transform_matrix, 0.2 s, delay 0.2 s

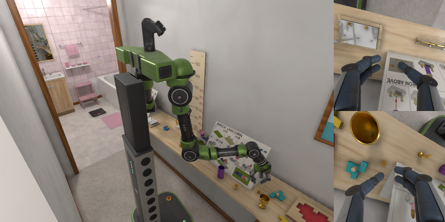R 431 -519 960, 0 3 -100, -61 79 2, 21, tips 0 -20 145, 12 19 147, -12 19 147. L 262 737 1023, 0 0 -100, -25 97 0, 37, tips 0 28 146, 12 -27 147, -12 -27 146. Base. Camera -403 -953 1893, 42 77 -47, 86 -50 -5
right matrix: -0.794 -0.609 0.004 0.431 -0.608 0.793 0.031 -0.519 -0.021 0.022 -1.000 0.960; gripper: 0.021; thumb: 0.000 -0.020 0.145; index: 0.012 0.019 0.147; middle: -0.012 0.019 0.147
left matrix: -0.969 -0.246 -0.005 0.262 -0.246 0.969 -0.001 0.737 0.005 0.000 -1.000 1.023; gripper: 0.037; thumb: 0.000 0.028 0.146; index: 0.012 -0.027 0.147; middle: -0.012 -0.027 0.146
base: 0.000 0.000 0.000

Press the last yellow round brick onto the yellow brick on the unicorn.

right matrix: -0.798 -0.603 -0.003 0.440 -0.603 0.798 0.000 -0.535 0.003 0.002 -1.000 0.929; gripper: 0.022; index: 0.012 0.018 0.147
left matrix: -0.969 -0.246 -0.005 0.262 -0.246 0.969 -0.001 0.738 0.005 0.000 -1.000 1.023
